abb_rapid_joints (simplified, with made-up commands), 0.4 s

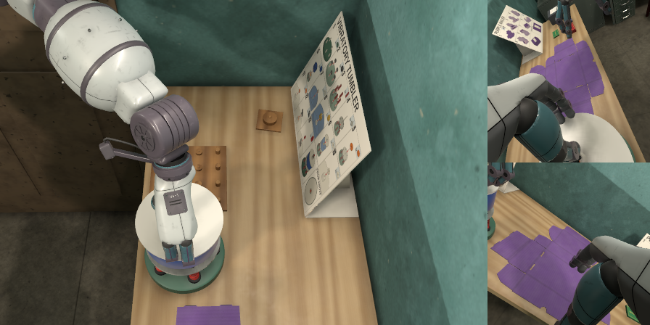R joints 54 42 -37 137 30 -104 55, 563 -149 207, 0 -1 -100, 100 0 0, 119, tips 21 -14 152, 30 130 154, 6 130 154. L joints 121 49 -108 101 107 -56 -33, 690 163 228, -2 20 -98, -20 96 20, 42, tips 20 -29 153, 34 -91 155, 9 -91 154. Torso joints 495. Base. Camera 756 -258 1098, 7 55 -83, 100 -8 3
T_ROB_R: MoveAbsJ [54.2,41.7,-36.8,137.4,30.3,-104.4,54.7], v10, fine, tool0;
T_ROB_R: g_MoveTo 119.0;
T_ROB_R: Set_thumb [21.4,-13.6,151.9];
T_ROB_R: Set_index [29.9,129.6,153.6];
T_ROB_R: Set_middle [5.8,130.3,154.5];
T_ROB_L: MoveAbsJ [120.9,48.7,-107.6,101.1,107.4,-56.4,-32.8], v10, fine, tool0;
T_ROB_L: g_MoveTo 42.0;
T_ROB_L: Set_thumb [20.2,-29.0,152.9];
T_ROB_L: Set_index [33.9,-91.4,154.9];
T_ROB_L: Set_middle [9.4,-91.4,154.1];
Set_torso [495.2];
Set_base [0.0,0.0,0.0];

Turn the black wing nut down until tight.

T_ROB_R: MoveAbsJ [54.2,41.7,-36.9,137.3,30.2,-104.4,54.7], v10, fine, tool0;
T_ROB_R: Set_thumb [21.2,-13.5,151.9];
T_ROB_R: Set_index [30.0,129.5,153.6];
T_ROB_R: Set_middle [5.7,130.2,154.5];
T_ROB_L: MoveAbsJ [120.8,51.5,-107.5,101.1,106.5,-56.6,-31.0], v80, fine, tool0;
T_ROB_L: g_MoveTo 45.5;
T_ROB_L: Set_thumb [23.9,-24.7,153.7];
T_ROB_L: Set_index [33.8,-90.5,154.4];
T_ROB_L: Set_middle [8.9,-90.9,154.4];
